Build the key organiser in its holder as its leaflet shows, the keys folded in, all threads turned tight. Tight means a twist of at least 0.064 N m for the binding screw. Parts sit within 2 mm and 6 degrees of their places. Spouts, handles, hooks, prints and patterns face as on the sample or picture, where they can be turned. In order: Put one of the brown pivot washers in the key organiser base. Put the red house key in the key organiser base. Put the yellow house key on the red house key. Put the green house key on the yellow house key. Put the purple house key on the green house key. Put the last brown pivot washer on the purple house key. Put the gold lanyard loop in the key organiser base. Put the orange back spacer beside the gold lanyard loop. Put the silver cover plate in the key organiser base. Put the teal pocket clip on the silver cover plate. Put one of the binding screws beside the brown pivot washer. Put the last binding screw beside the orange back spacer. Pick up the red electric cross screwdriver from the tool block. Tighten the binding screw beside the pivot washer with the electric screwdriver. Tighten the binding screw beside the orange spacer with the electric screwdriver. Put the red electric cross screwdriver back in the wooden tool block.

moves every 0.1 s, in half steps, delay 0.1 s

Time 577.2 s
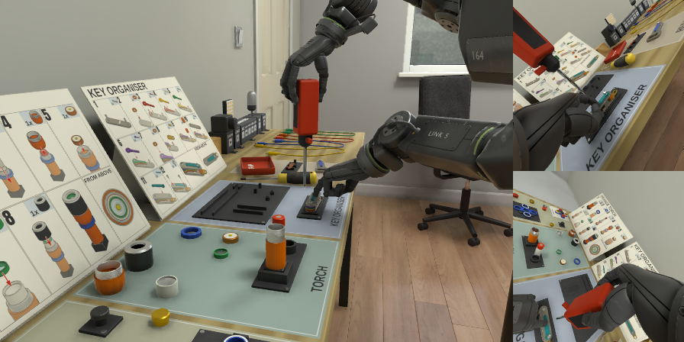C516 R526520453500600505402502480036t513513605i517562605m503562605r489561603l477573592e554440522 L539571440485598512579520442000t527435579i524408602m505466554r492469549l482468546e586523349

R532506524500526500500t498534489i501480494r501495499
R527506516501520499500
R517502509
R510500504
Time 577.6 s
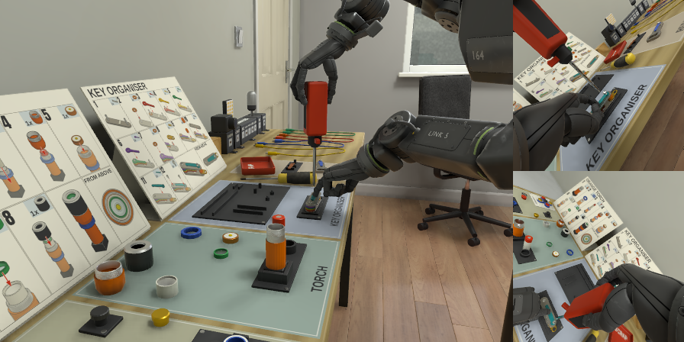C516 R530521456501600505400502493036t511513605i519561605m503562605r489562603l477573592e554440522 L539571440485598512579520442000t527435579i524408602m505466554r492469549l482468546e586522349

hold
Rt502534489i499482495
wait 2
R501500501t503535490
R504504501
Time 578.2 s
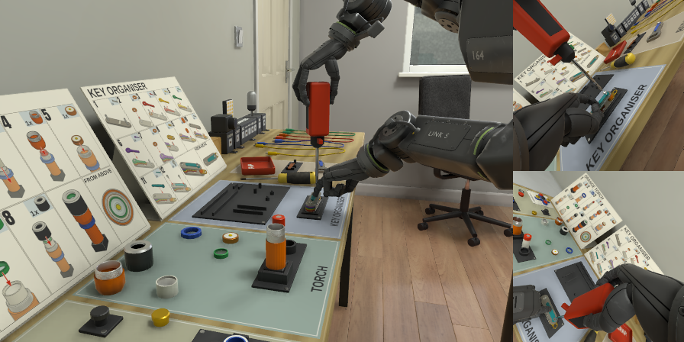C516 R531521456502600506400502494036t511513605i519561605m503562605r489562603l477573592e554440522 L539571440485598512579520442000t527435579i524408602m505466554r492469549l482468546e586522349

R504506501
R503506500t504535489
R501504501
R501504501
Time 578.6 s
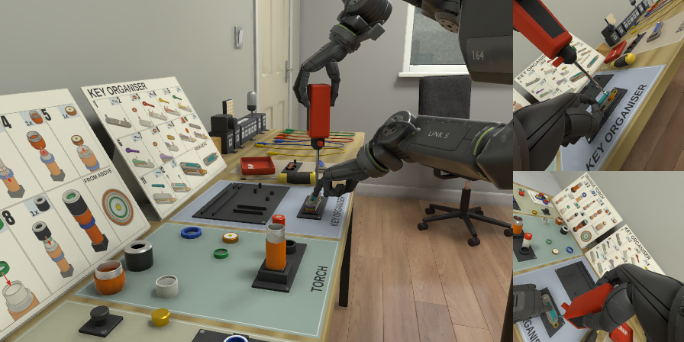C516 R531522456502600506400502494036t512512605i519561605m503561605r489562603l477573592e554441522 L539571440485598512579520442000t527435579i524408602m505466554r492469549l482468546e586522349

R501504501
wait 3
R500504500
R500506500
R501508501
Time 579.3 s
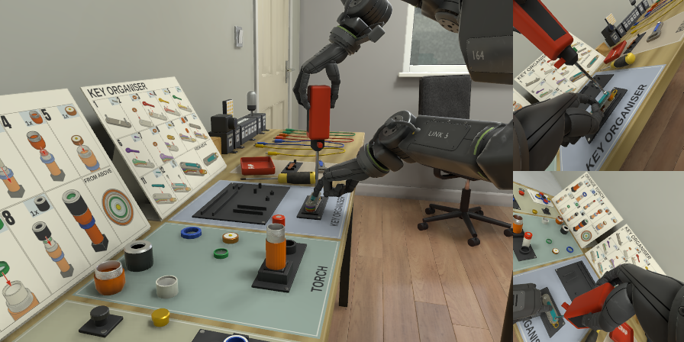C516 R531523456502600506400502494036t513512605i519561605m503561605r489561603l477573592e553441522 L539571440485598512579520442000t527435579i524408602m505466554r492469549l482468546e586522349

R501510501
hold
hold
R501510501
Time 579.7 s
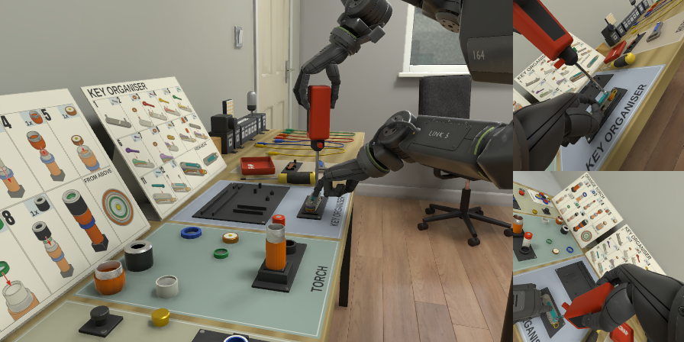C516 R531523456501600506400502494036t513512605i519561605m503561605r489561602l477573592e553441522 L539571440485598512579519442000t527435579i524407602m505466554r492469549l482468546e586522349

hold
hold
Rt503535489i498481494m500490497
hold
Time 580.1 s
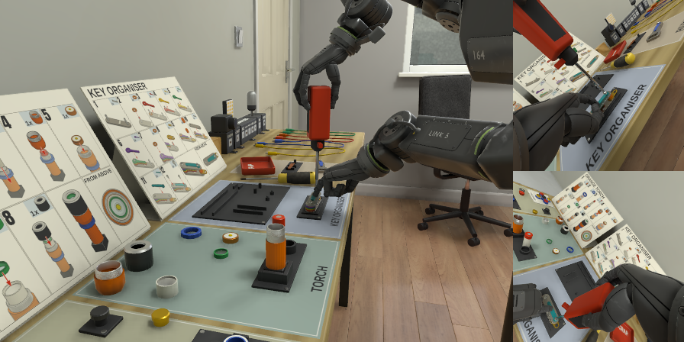C516 R531523456501600506400502494036t513512605i519561605m503561605r489561602l477573592e553442521 L539571440485598512579520442000t527435579i524407602m505466554r492469549l482468546e586522349

Li499507503
hold
hold
Li499506502
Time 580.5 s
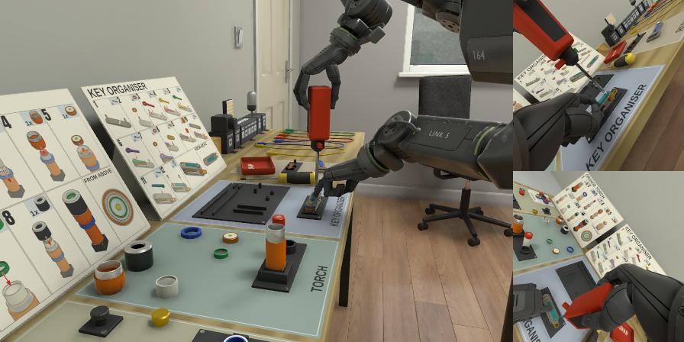C516 R531523456501600506400502494036t513512605i517561605m503561605r489561602l477573592e553442521 L539571440485598512579520442000t527435579i524407602m505466554r492469549l482468546e586522349

R500510503
hold
hold
hold
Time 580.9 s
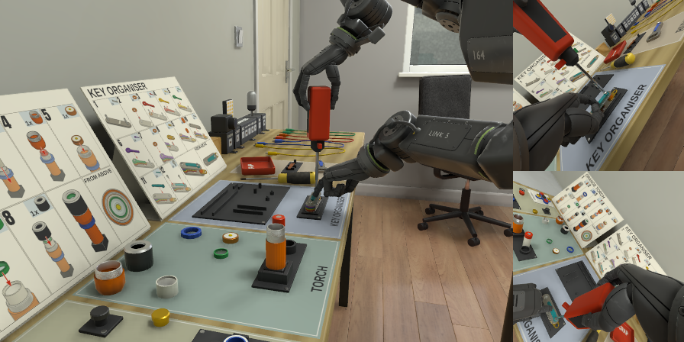C516 R531523456501600506400502494036t513512605i517561605m503561605r489561602l477573592e553442521 L539571440485598512579520442000t527435579i524407602m505466554r492469549l482468546e586522349

hold
hold
Li500507502
hold
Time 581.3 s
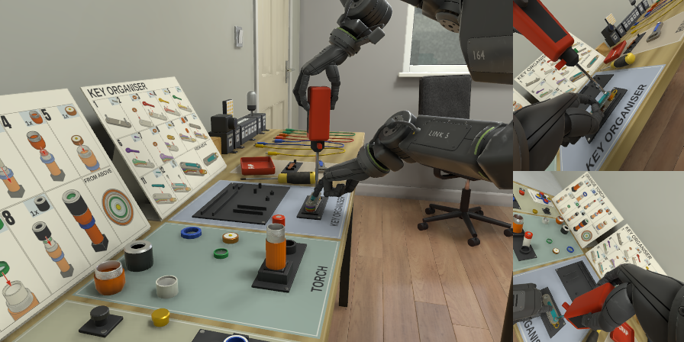C516 R531523456501600506400502494036t513512605i517561605m503561605r489561602l477573592e553442521 L539571440485598512579520442000t527435579i524407602m505466554r492469549l482468546e586522349

hold
Li499507502
hold
hold
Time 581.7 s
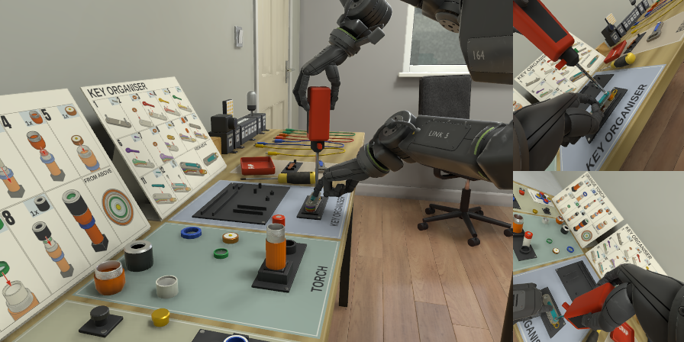C516 R531524456502600506400502494036t513512605i517561605m503561605r489561602l477573592e553442521 L539571440485598512579519442000t527435579i524408602m505466554r492469549l482468546e586522349

hold
hold
hold
hold
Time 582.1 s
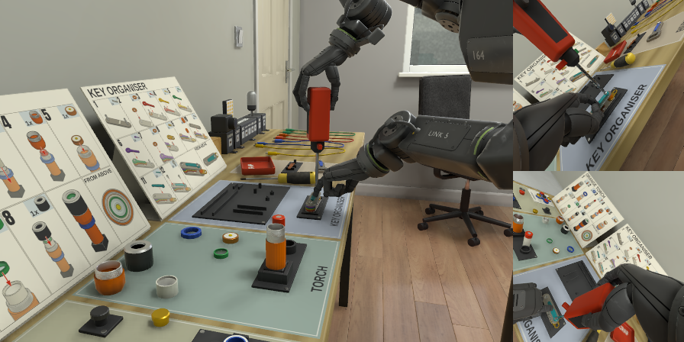C516 R531524456502600506400502494036t513512605i517561605m503561605r489561602l477573592e553442521 L539571440485598512579519442000t527435579i524408602m505466554r492469549l482468546e586522349

hold
hold
hold
Rt508536489i499483495m501491498r500494498
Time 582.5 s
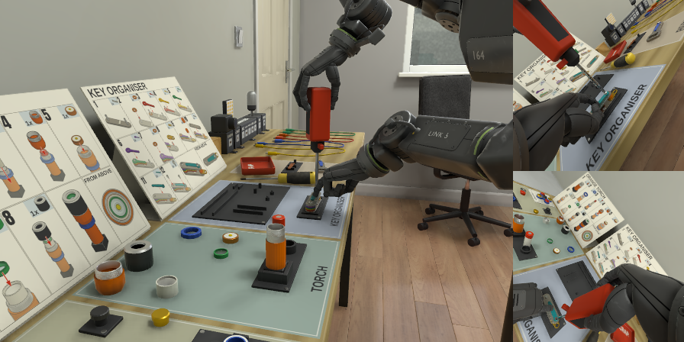C516 R531524456501600506400502493036t508512604i518559605m503561605r489563603l477573592e553442521 L539571440485598512579519442000t527435579i524408602m505466554r492469549l482468546e586522349

hold
hold
Rt513536489i500484496r500494499
Li498508503
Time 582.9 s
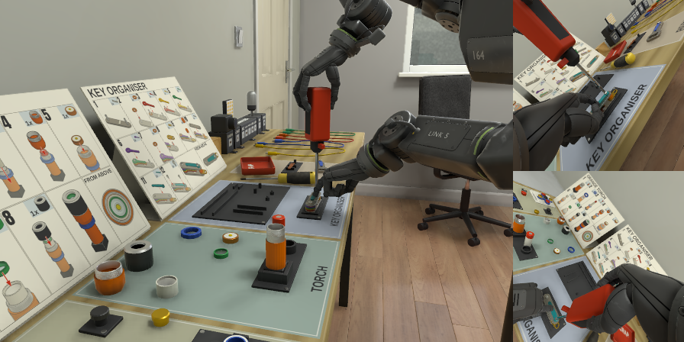C516 R531524456501600506400502492036t505512604i518559605m505562605r490565602l477573592e553442522 L539571440485598512579519442000t527435579i525407601m505466554r492469549l482468546e586522349

Rt516536489i499485496m499490497r500494499
Rt518536489
Rt521537488m499489497r498493499
R501500504500502500500
R501494504500498500500t522537488m499489497
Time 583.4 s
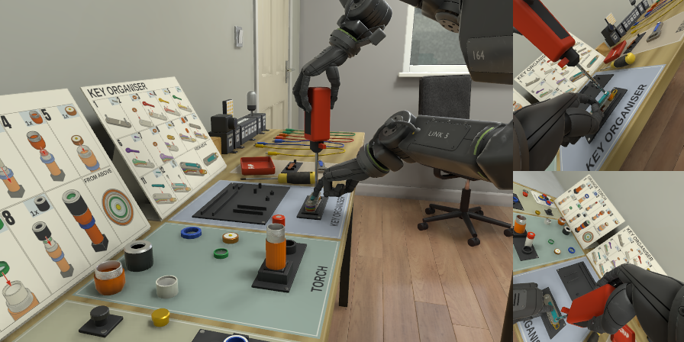C516 R531524456501600505400501491036t504512604i518558605m505562605r491566602l477573592e553442522 L539571440485598512579519442000t527435579i524407602m505466554r492469549l482468546e586522349

R503492503500490500500
R503492503500480497500
R504494501501472499500
R504494501500464500500e513520541
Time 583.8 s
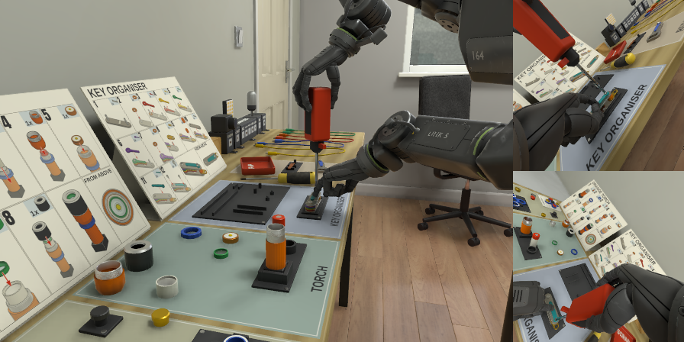C516 R531524456501600505402502482036t508512604i518559605m505562605r490565602l477573592e555442525 L539571440485598512579520442000t527435579i524408602m505466554r492469549l482468546e586522349

R504494501500462500500t518537487i498483495m499489497
R504494501500460500500e514532548 Li499508503
R503494500500458500500e515532547
R504494499500458500500t510536488i500481494r500496499
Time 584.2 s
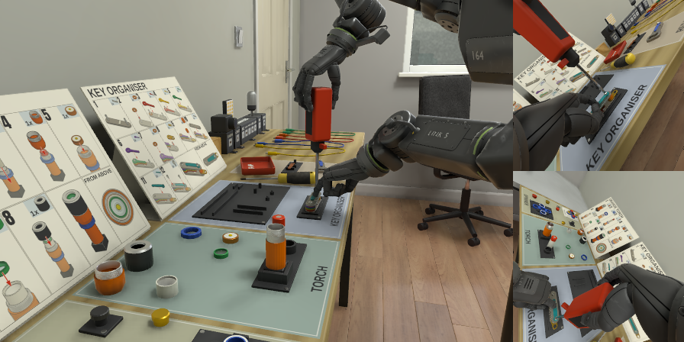C516 R532523456500600506409502459036t517513605i517561606m504561605r489562602l477573592e557447533 L539571440485598512579520442000t527435579i524408602m505466554r492469549l482468546e586522349

R503494500500456500500
R504494499500456500500t504534489i500479494r500497500e518516533 Li499507502
R504494499500456500500t500533489r501497500 Li499506502
R506494500500458500500t497532489i500478493e515518530
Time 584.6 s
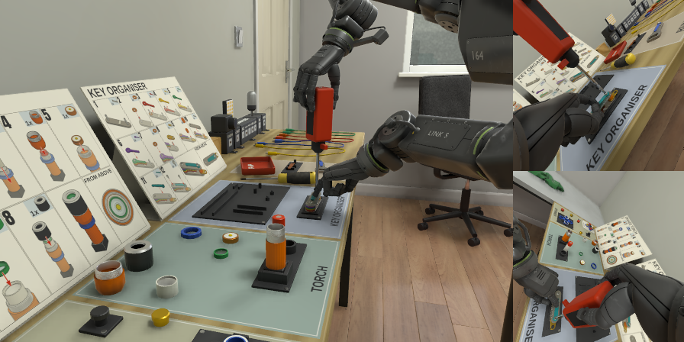C516 R532523456498600506420502440034t523515605i517563606m503561605r489559601l477573592e559450537 L539571440485598512579520442000t527435579i524409603m505466554r492469549l482468546e586522349

R504494501500468500500t495531489r501497500
Rt494531490
Rt493532489 Li499506502
hold
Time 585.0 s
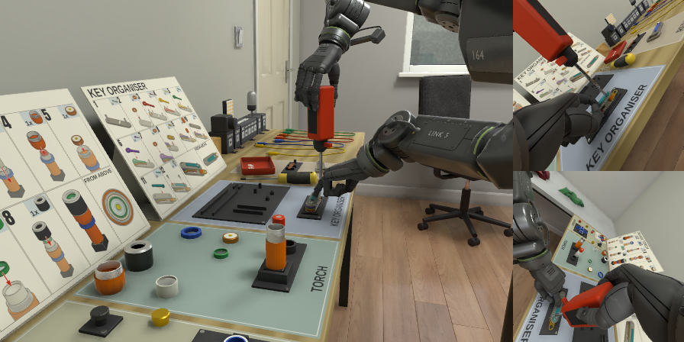C516 R533523456497600505434502425034t523514605i516563605m503560605r490557602l477573592e561452541 L539571440485598512579520442000t527435579i524408602m505466554r492469549l482468546e586522349

Rt493532489r500496499
hold
Rt494533489i501479494
Li499506501
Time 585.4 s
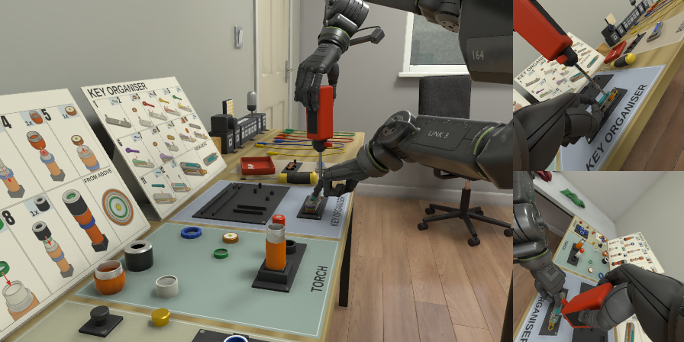C516 R533523456497600505434502425035t519513605i516562605m503560605r490558602l477573592e561452541 L539571440485598512579520442000t527435579i524408602m505466554r492469549l482468546e586522349

hold
Rt495534489
R503498497 Li499507502
Li499506502
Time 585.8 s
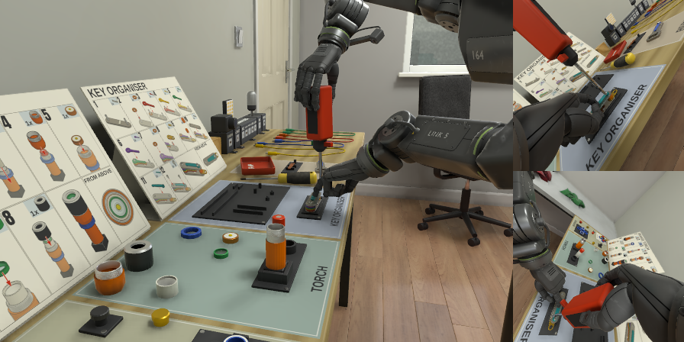C516 R533523456497600505434502425036t516513605i518562605m503561605r489559602l477573592e561452541 L539571440485598512579519442000t527435579i524408601m505466554r492469549l482468546e586522349

hold
Ri499481495
hold
Li500506503
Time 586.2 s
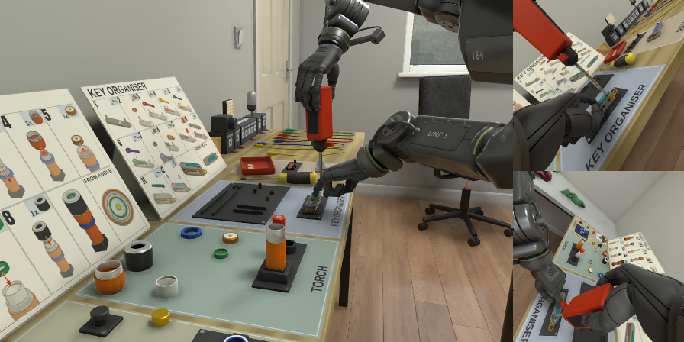C516 R533523456497600505434502425036t514513605i518561605m503561606r489560602l477573592e561452541 L539571440485598512579519442000t527435579i524408601m505466554r492469549l482468546e586522349

hold
R500492500 Li499507503
R501482501 L500508500494500497500
R494472511500504500500 L499506499
R483466528500510500500 L499502499
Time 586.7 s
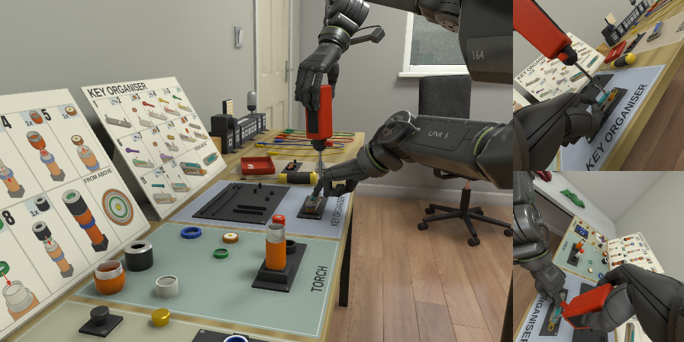C516 R533522456497600505434502425036t514513605i517561605m503561606r489560602l477573592e561451541 L539571440485598512579519442000t527435579i524408602m505466554r492469549l482468546e586522349

R466464554500520500500 L499498499
R447464583500532500500e548520554 L500494500496500496500
R433468609501540501500e555528558 L500488500
R422468626503546500500e556528557 L500480500499500499500
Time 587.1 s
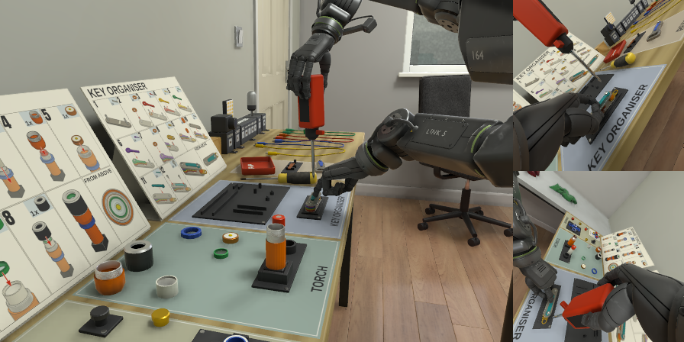C516 R528517463498600505427502431036t514513605i517561605m503561606r489560602l477573592e566451546 L539571440485598511579518441000t527435579i525410603m505466554r492469549l482468546e585522350

R418470633503550500500e551530548 L501468499
R415470636503552500500t497534489r501493498e541532538 L501452493i500499500
R415470636504552501500e532528530 L499442484i501495498
R413470637504552501500e525514520 L496436470i501494498
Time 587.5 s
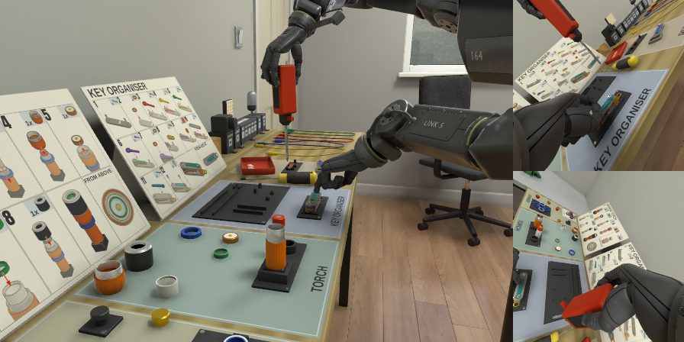C516 R514512484500600506412503453036t513513605i517561605m503561606r489560602l477573592e575457555 L539567440486598510579517441000t527435579i523414604m505466554r492469549l482468546e584520349

R415470636504552501500 L493438453
R415468636504552501500 L490442439
R415468636504552501500t501535490i500482495r501493498 L490448431
R412468636504552501500 L490452428
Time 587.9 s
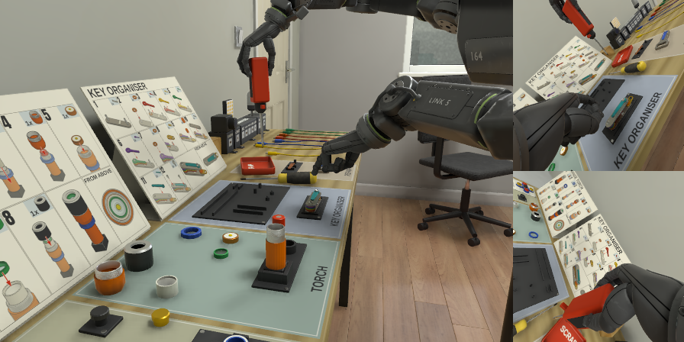C516 R498507509502600507401503484036t511512605i517561605m503561606r490561602l477573592e578459558 L537556433486598510579517441000t527435579i524408602m505466554r492469549l482468546e584512340

R409474633504552501500e468484476 L489456432
R402480628504550501500e452482463 L490462439
R394488623504548501500e435484449 L493470450
R384496616504544501500t502535489i500483495m501491497e417496431 L496478462
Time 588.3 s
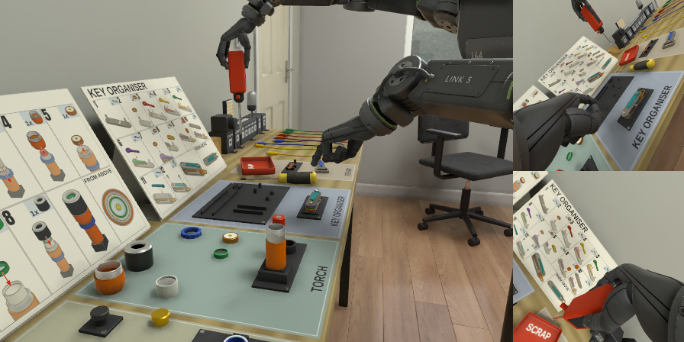C516 R485504528504600507400504509036t511512605i518560605m503561606r490561602l477573592e575457555 L535549423486598510579517441000t527435579i524408602m505466554r492469549l482468546e587506334

R384504604504538504500e403506416 L497486475
R392514593504532504500 L500492486
R409518576504522504500
R435520554t503535489r499493498
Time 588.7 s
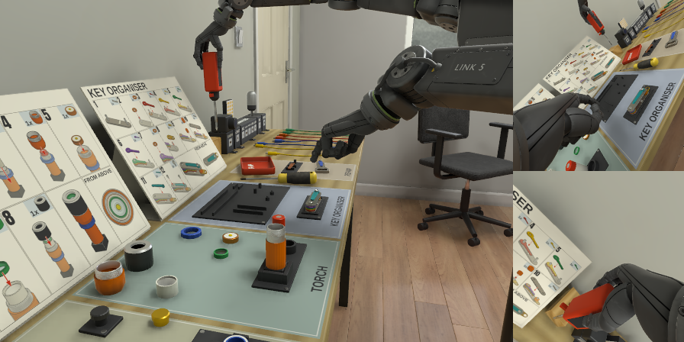C516 R466505546506600507405504531036t511512605i518560605m504561606r491562602l477573592e561458544 L534547418486599510579517441000t527435579i524408602m505466554r492469549l482468546e589502331

R458518534
R475514520503502503500
R486510511
hold
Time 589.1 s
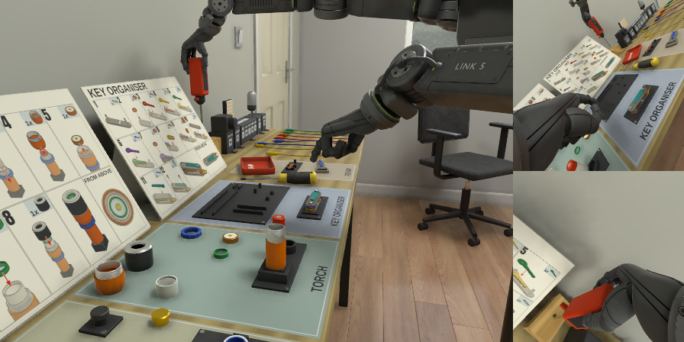C516 R456509554506600507407503536036t512512605i518560605m504561606r489561602l477573592e551464531 L534546418486599510579517441000t527435579i524408602m505466554r492469549l482468546e589502330

hold
hold
Rt503535489
hold
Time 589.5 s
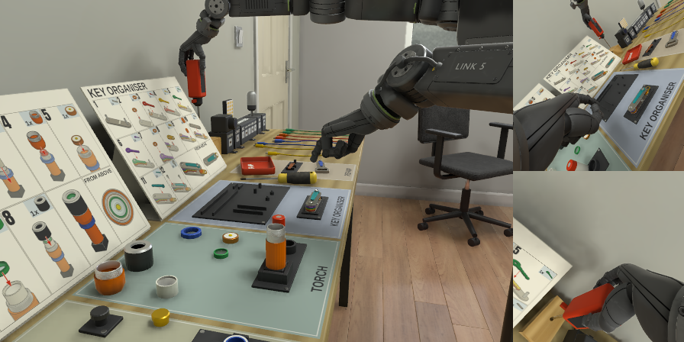C516 R455510555505600508407502536036t512512605i518560605m504561606r489561602l477573592e548467527 L534546418486599510579517441000t527435579i524408602m505466554r492469549l482468546e589502330

hold
hold
hold
L503500497
hold
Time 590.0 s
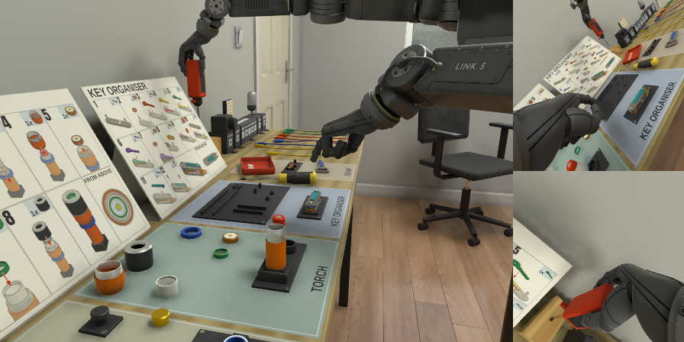C516 R455510555505600508407502536036t513512605i518561605m504561606r489561602l477573592e548467527 L534546418486599510579517441000t527435579i524408602m505466554r492469549l482468546e589502330

hold
R506500497497502500500
R504506499
R506512497496502499500
R506514497
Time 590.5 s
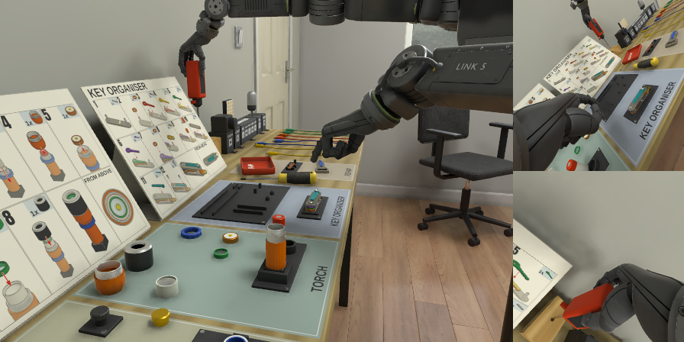C516 R455511555505600507407503537036t513512605i518561605m504561606r489561602l477573592e547468525 L534546418486599510579517441000t527435579i524408602m505466554r492469549l482468546e590502330

R507514496e496514493
R507514499e501510504
R507516499e503510508
R507520499e501512507
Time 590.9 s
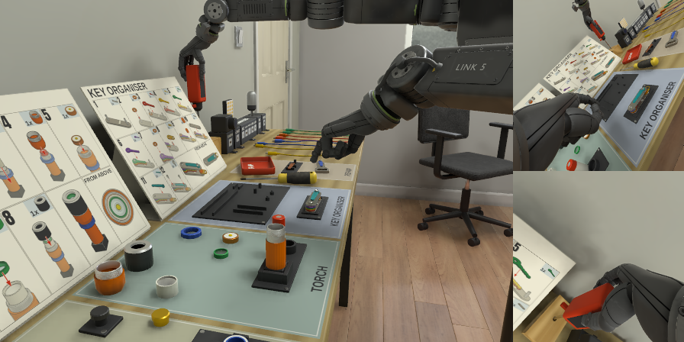C516 R455514555506600506407503537036t513512605i518561605m504561606r489561602l477573592e546470523 L534546418486599510579517441000t527435579i524408602m505466554r492469549l482468546e589502330

R507528496e500516503
R507534496e500518503
R507544496e499524499
R506550497e496530490
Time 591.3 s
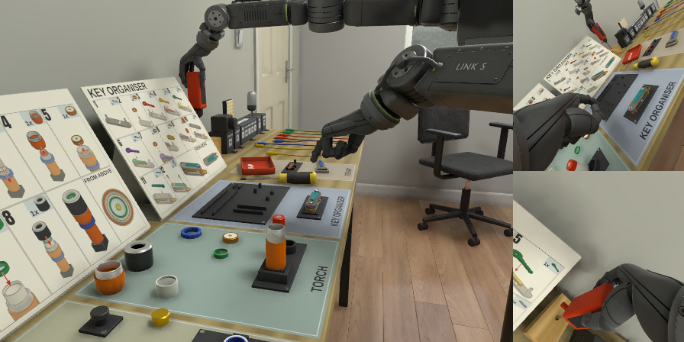C516 R455519555506600506407503537036t513512605i518561605m504561606r489561602l477573592e546472524 L534546418486599510579517441000t527435579i524408602m505466554r492469549l482468546e589502330

R506546497e492532480
R507540496e490532476
R507530496e494522486
R508524497e500516494
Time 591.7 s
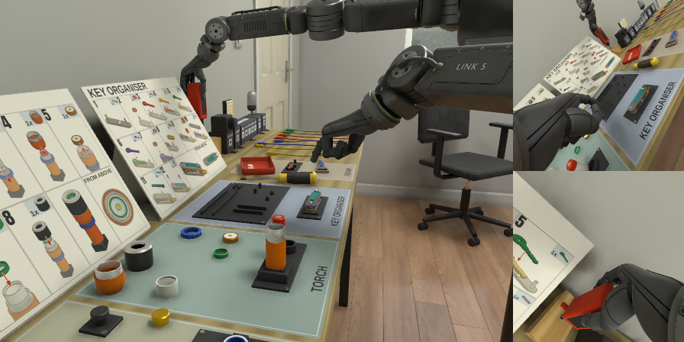C516 R455527555506600506407503537036t513512605i518561605m504561605r489561601l477573592e546477522 L535546418486599510579517441000t527435579i524408602m505466554r492469549l482468546e589502330

Re500506503
R507506499
hold
hold
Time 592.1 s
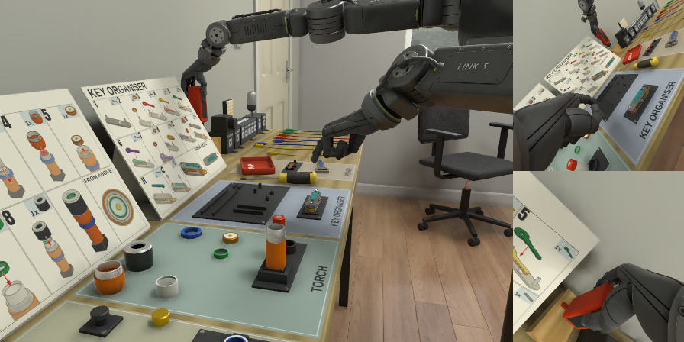C516 R455529555506600506407503537036t513512605i518561605m504561605r489561601l477573592e546478522 L535546418486598510579517441000t527435579i524408602m505466554r492469549l482468546e589502330

R506504497500500500500
hold
hold
hold
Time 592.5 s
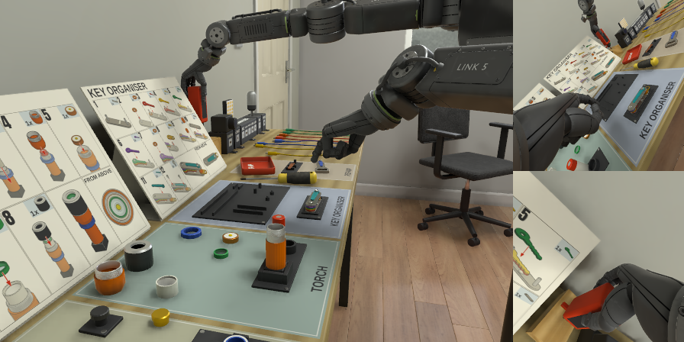C516 R455529554505600506407503537036t513512605i518561605m504561605r489561601l477573592e546478522 L535546418486598510579517441000t527435579i524408602m505466554r492469549l482468546e589502330

hold
hold
hold
R506506500t501520496i499490498m500495499r501497499l500501500
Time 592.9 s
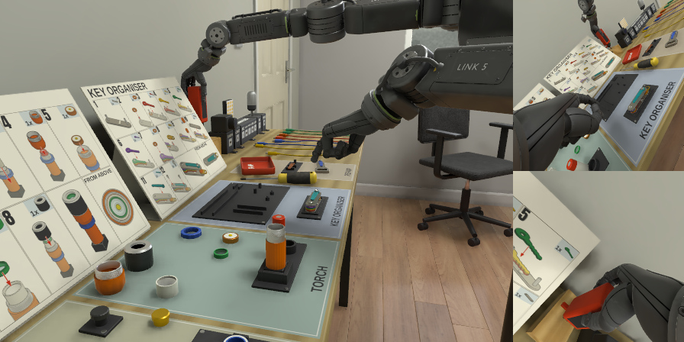C516 R455529554505600506407503537036t513512605i518561605m504561605r489561601l477573592e546478522 L535546418486598510579517441000t527435579i524408602m505466554r492469549l482468546e589502330

Rt500502500i500499500m500499500r500499500l500501500
Rt500499500i500501500m500501500r500501500
Rt500499500i501502500m500502500r500502500l500501500
Rt500499500i500503500m500503500r500503500l500502499
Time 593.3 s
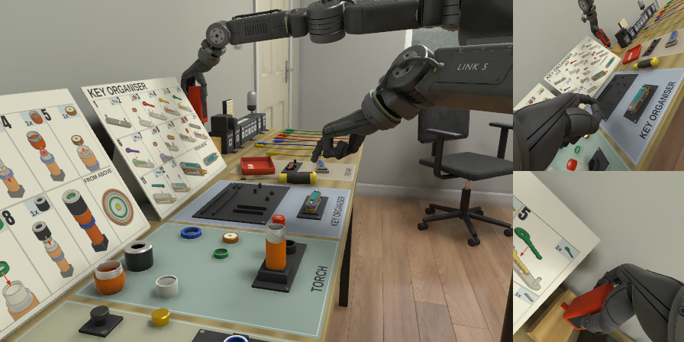C516 R455529554505600506407503537040t513509605i518562605m504562605r490562601l477574592e546479522 L535546418486598510579517441000t527435579i524408602m505466554r492469549l482468546e589502330

Rt500499500i500503500m500503500r500503500l500503499
Rt500495499i500507500m500507500r500509501l500508497
Rt500492499i500511500m500511500r500512501l499512495
Rt500494500r500509501
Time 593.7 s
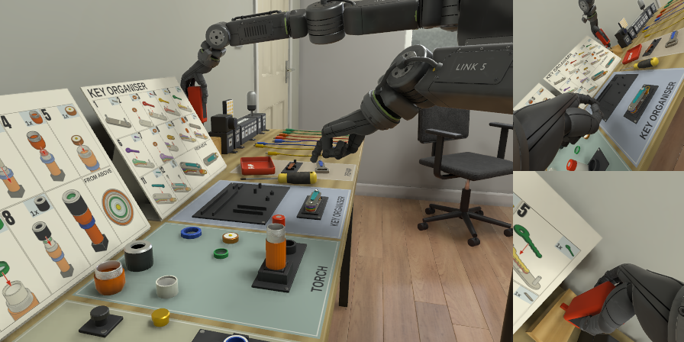C516 R455530555506600506407503537048t513506604i518567606m504567605r490568602l477578591e546479522 L534546418486599510579517441000t527435579i524408602m505466554r492469549l482468546e589502330

R506496497t500498500l500504498
Rt500501500m499502500r500501500l500499500
Rt500502500
Rl500498501
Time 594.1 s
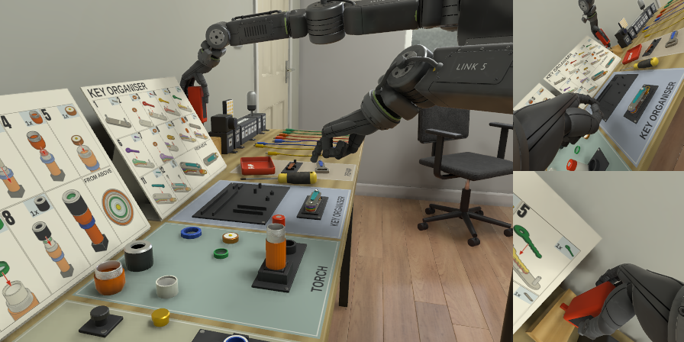C516 R455530555506600506407503537059t513503604i518575605m504575605r490575602l477582589e546479522 L534546418486599510579517441000t527435579i524408602m505466554r492469549l482468546e589502330

Rl500499500
Rl500499501
Rl500498501
Rl500498501
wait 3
R506486497
R504472499
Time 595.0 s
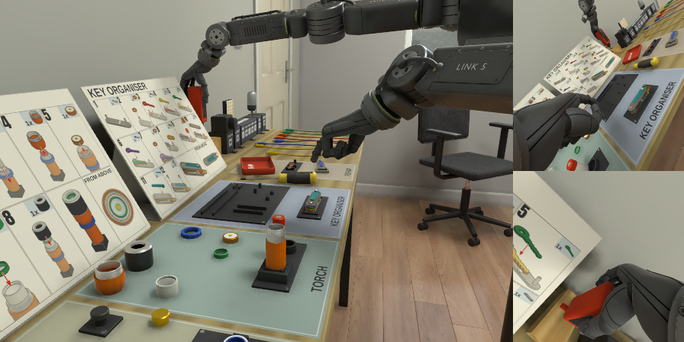C516 R455530555506600506407503537059t513503604i518575605m503575605r490575602l477577591e546479522 L535546418486599510579517441000t527435579i524408602m505466554r492469549l482468546e589502330

R504450499e503474508
R508432497
R518414493
R535410490
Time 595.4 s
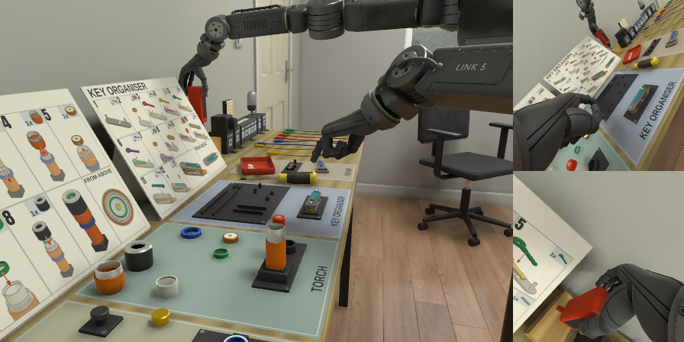C516 R455524555506600506407503537059t513503604i518575605m503575605r490575602l477577591e546475523 L534547418486599510579517441000t527435579i524408602m505466554r492469549l482468546e589502330

R565428483
R591454475
R595476471e589460598
R582488472e571474568
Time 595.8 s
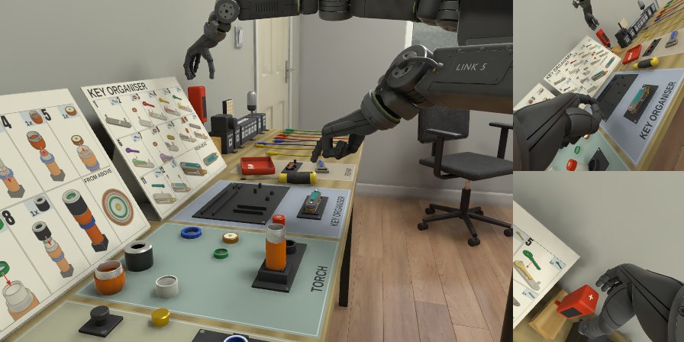C516 R462512553505600506407503537059t513504604i518575605m503575605r490575602l477577591e557463541 L535546418486598510579517441000t527435579i524408602m505466554r492469549l482468546e589502330

R558494479
R540496486
R523498492
hold
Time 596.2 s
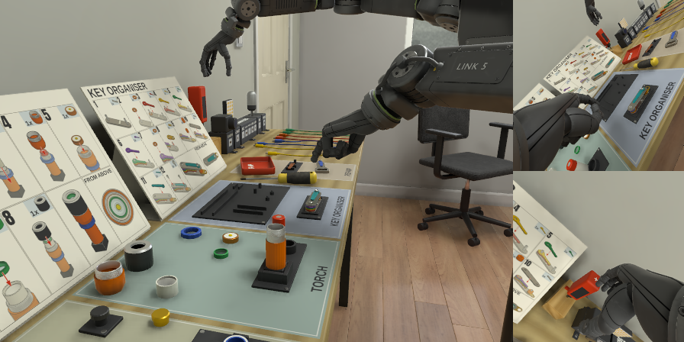C516 R473510549505600506407502537059t513504604i518575605m503575605r490575602l477577591e568460550 L535546418486599510579517441000t527435579i524408602m505466554r492469549l482468546e589502330

hold
hold
hold
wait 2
R504496499
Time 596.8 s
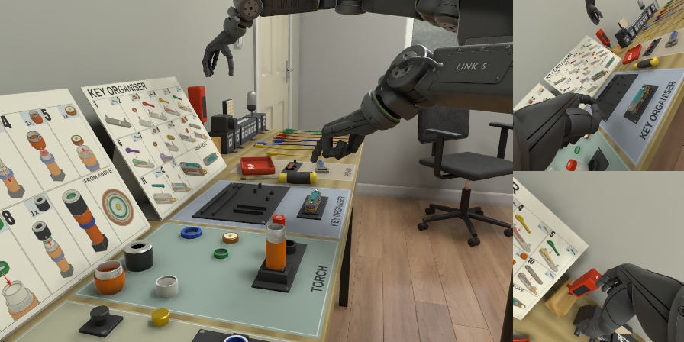C516 R474510549506600506407503537059t513504604i518575605m503575605r490575602l477577591e568460551 L534546418486599510579517441000t527435579i524408602m505466554r492469549l482468546e589502330

R506496497
hold
hold
hold
hold
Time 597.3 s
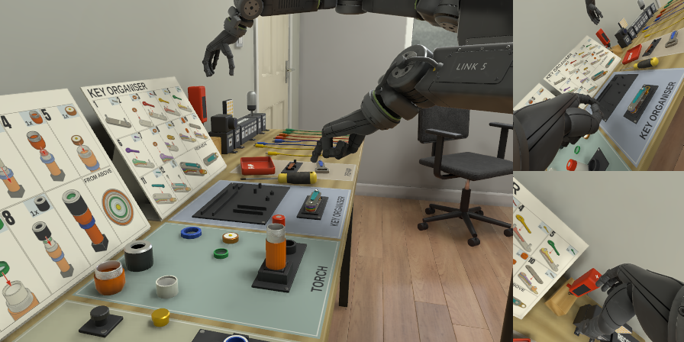C516 R475510549506600506407503537059t513504604i518575605m503575605r490575602l477577591e569460551 L535546418486599510579517441000t527435579i524408602m505466554r492469549l482468546e589502330

hold
hold
hold
hold
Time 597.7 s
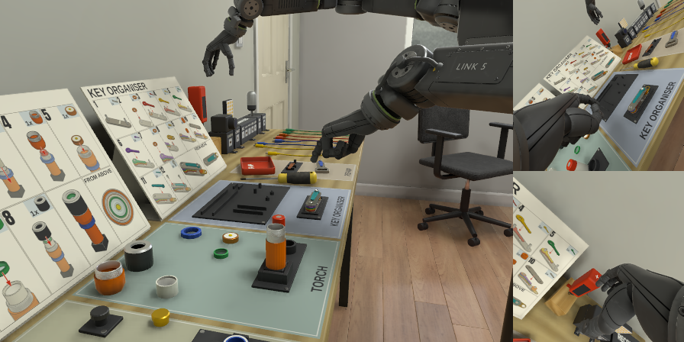C516 R475510549506600506407503537059t513504604i518575605m503575605r490575602l477577591e569460551 L534546418486599510579517441000t527435579i524408602m505466554r492469549l482468546e589502330

hold
hold
hold
hold
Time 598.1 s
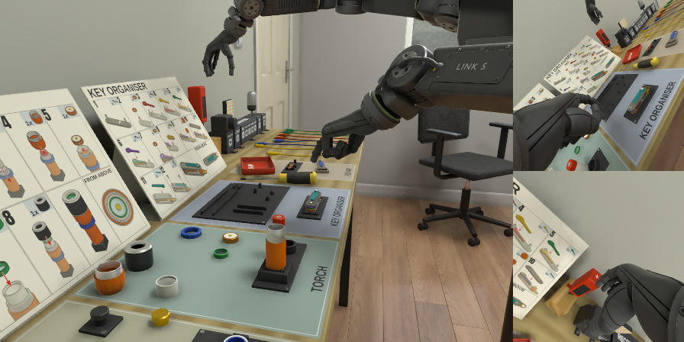C516 R475510549506600506407503537059t513504604i518575605m503575605r490575602l477577591e569460551 L535546418486599510579517441000t527435579i524408602m505466554r492469549l482468546e589502330

done
